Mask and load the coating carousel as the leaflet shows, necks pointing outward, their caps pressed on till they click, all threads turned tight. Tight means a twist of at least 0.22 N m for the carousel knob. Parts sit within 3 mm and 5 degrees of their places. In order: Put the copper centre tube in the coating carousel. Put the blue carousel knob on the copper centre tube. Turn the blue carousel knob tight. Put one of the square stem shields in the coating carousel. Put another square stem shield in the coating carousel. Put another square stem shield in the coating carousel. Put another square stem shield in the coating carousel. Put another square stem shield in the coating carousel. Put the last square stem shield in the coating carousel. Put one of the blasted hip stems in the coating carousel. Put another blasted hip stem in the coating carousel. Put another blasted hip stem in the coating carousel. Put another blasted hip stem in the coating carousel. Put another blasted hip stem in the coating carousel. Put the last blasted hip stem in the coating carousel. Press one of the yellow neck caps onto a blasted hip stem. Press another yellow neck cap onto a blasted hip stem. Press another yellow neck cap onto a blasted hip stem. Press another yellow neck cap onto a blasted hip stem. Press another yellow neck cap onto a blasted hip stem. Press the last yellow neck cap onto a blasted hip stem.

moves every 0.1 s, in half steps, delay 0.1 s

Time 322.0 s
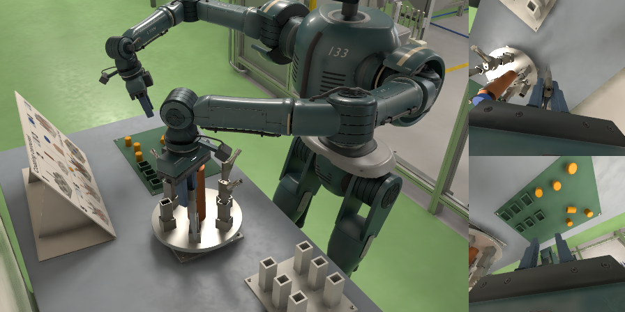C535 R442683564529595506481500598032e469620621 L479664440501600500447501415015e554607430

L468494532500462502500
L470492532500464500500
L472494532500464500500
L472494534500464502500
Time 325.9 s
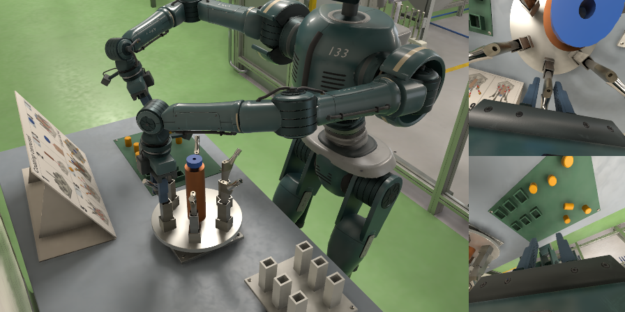C535 R444685568536593506484500599036e469620622 L460687470498600500551501414030e533619454

R527574558504510470500 L506432496
R529576558504512470500 L514416488
R529574554504512470500 L534424472502500498500
R530574550502510470500 L556440453
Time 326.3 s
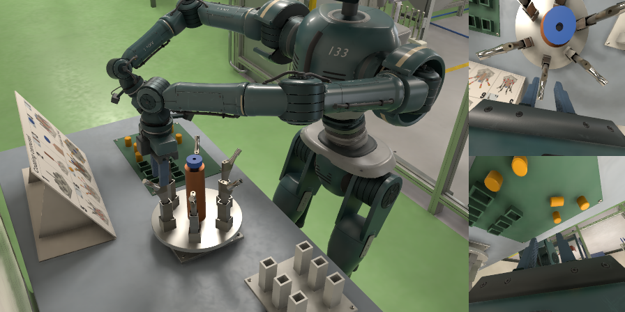C535 R450701580557582505492499600036e470625623 L462672469497600500551501414030e535611452

R526564536500508476500 L571460439
R522548522500506484500 L577474433500500498500
R514530510502504492500 L579480431
R506512502 L577482433
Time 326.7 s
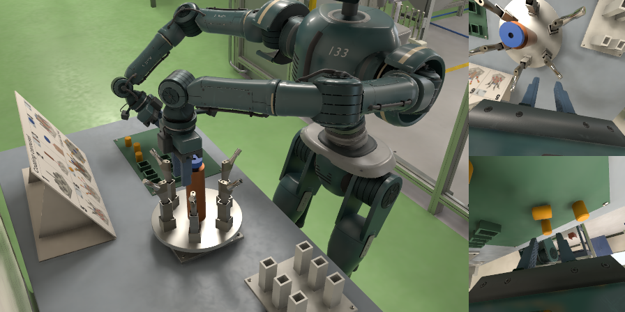C535 R456714587570571502498500600036e468631620 L478664455498600500551501414030e548603436

R502504500500500500500 L577484433
L579484431
L579484431
L579484433500500496500e580492465
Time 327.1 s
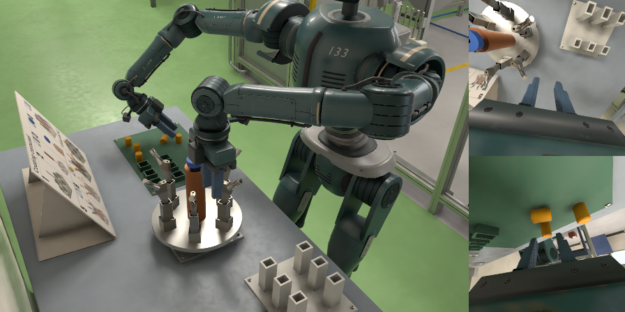C535 R456715588570571502498499600036e468631619 L495660440498600500551501414030e566600423

L577484433e580492471
L577484433
L577484433
L577484433
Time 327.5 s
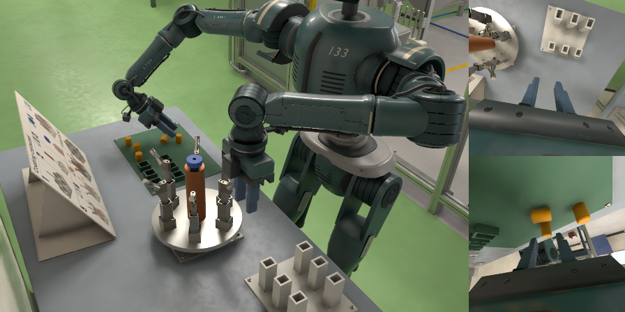C535 R456715587570571502498499600036e468631619 L512656426499600500551500414030e584599416

L575486437
L567492443
L546504458500500498500
L528516474
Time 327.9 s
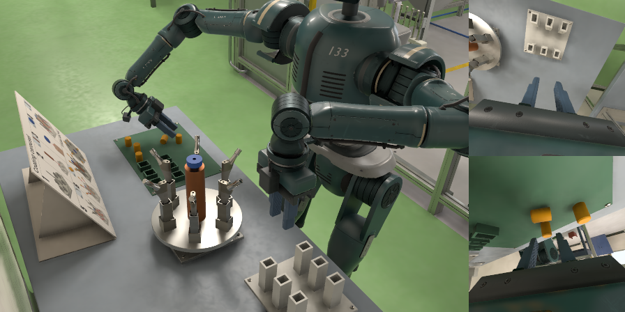C535 R456715587570571502498499600036e468631619 L527654412499600500551500414030e601602413

L512514488
hold
hold
R508516502
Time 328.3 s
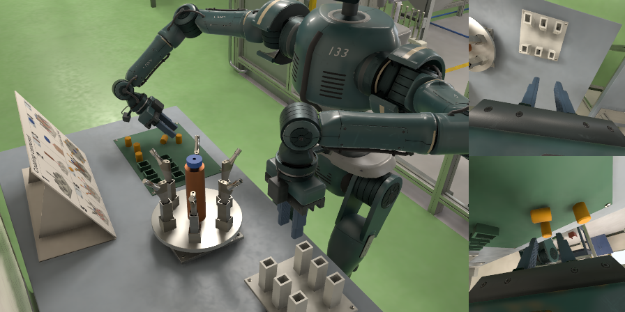C535 R456715587570571502498499600036e468631619 L530656410500600500551500414030e604603412

R516532502
R520536502
R518532500
R510520500
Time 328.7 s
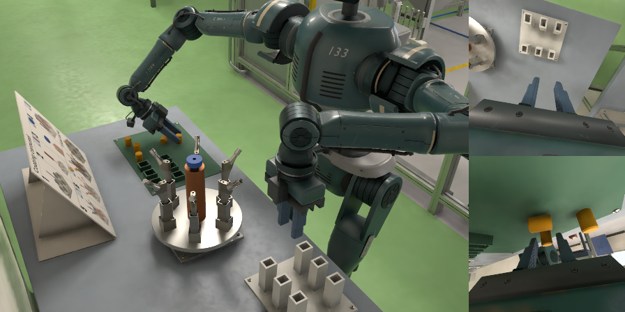C535 R459721588570571502498499600036e468633619 L530656410500600500551500414030e604603412

hold
hold
R500500500500500500464
hold
hold
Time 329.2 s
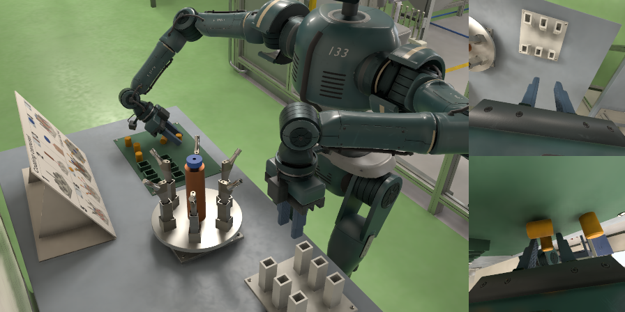C535 R460723588570571502498499600036e468634619 L530656410500600500551500414030e604603412

hold
hold
hold
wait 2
R502480496500498502500
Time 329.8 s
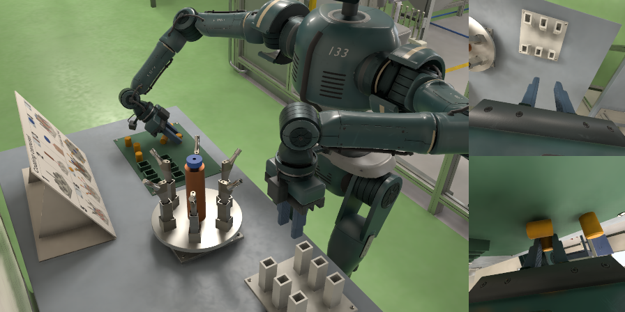C535 R460723588570571502498499600020e468634619 L530656410500600500551500414030e604603412

R504460490500496506500
R516448470500494510500 L502500500
R530444448500490514500
R539444434500488516500
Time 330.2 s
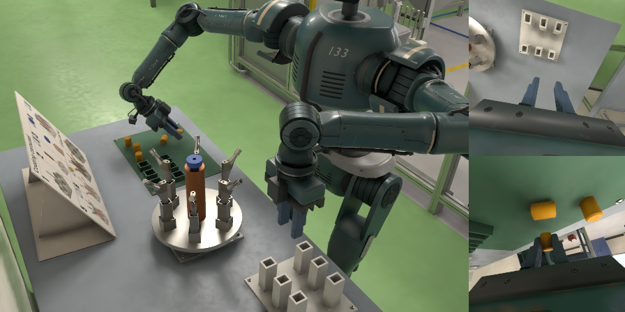C535 R462716585567574504496499600020e470630623 L530656410500600500551500414030e604603412

R541446428498488518500e502480506
R541446424496488518500e496478498
R541446424496488518500
R543448424498488518500
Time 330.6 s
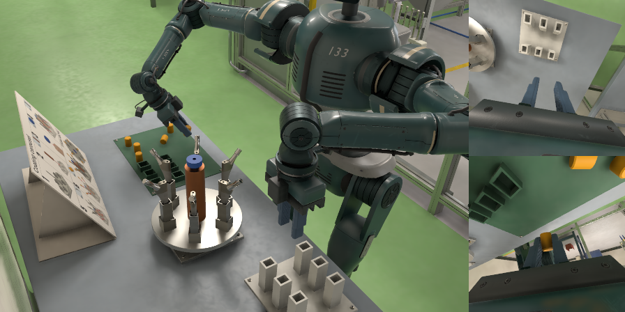C535 R470703569555583508486499599020e471626625 L530656410500600500551500414030e604603412

R543448422498486518500
R541448424496486516500
R541446422494488516500
R541446422494488518500
